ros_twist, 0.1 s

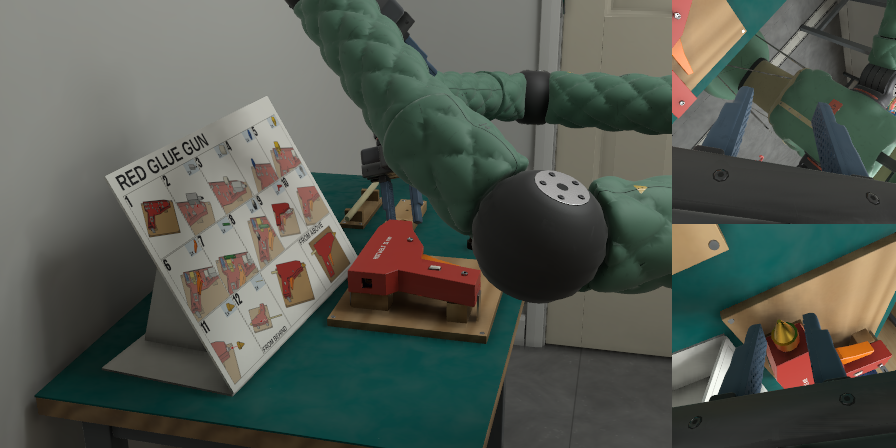R 701 -68 66, -15 53 -83, -96 13 26, 32. L 675 68 311, -56 -41 -72, -59 -42 70, 50. Base. Camera 574 1326 594, 16 -92 -36, -99 -16 -3

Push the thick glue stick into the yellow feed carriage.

right_twist: {linear: {x: -0.008, y: -0.121, z: 0.083}, angular: {x: 0.00, y: 0.00, z: 0.00}}
right_gripper: {position: 0.032}
left_twist: {linear: {x: 0.046, y: -0.126, z: -0.049}, angular: {x: 0.13, y: -0.19, z: 1.48}}
left_gripper: {position: 0.040}
cmd_vel: {linear: {x: 0.000, y: 0.000}, angular: {z: 0.00}}
